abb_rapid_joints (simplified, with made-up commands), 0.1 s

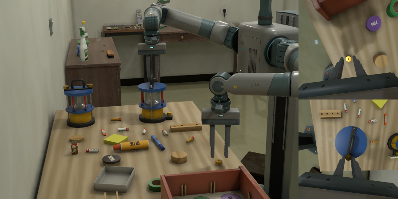R joints 111 38 -100 112 -74 87 1, 542 -168 184, 0 0 -100, 95 -32 0, 24. L joints 91 76 -95 116 88 -86 -71, 487 453 48, 0 0 -100, 93 -36 0, 36. Torso joints 617. Base. Camera 1108 1728 688, -26 -92 -30, -96 28 -3
T_ROB_R: MoveAbsJ [111.1,38.3,-100.2,112.4,-73.8,86.6,0.7], v10, fine, tool0;
T_ROB_R: g_MoveTo 23.6;
T_ROB_L: MoveAbsJ [91.2,75.8,-95.3,116.4,88.4,-85.9,-70.8], v10, fine, tool0;
T_ROB_L: g_MoveTo 36.5;
Set_torso [617.0];
Set_base [0.0,0.0,0.0];

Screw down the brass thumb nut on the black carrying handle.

T_ROB_R: MoveAbsJ [111.9,38.1,-101.2,112.6,-73.3,85.9,13.8], v40, fine, tool0;
T_ROB_R: g_MoveTo 21.1;
Set_base [0.0,0.1,0.0];
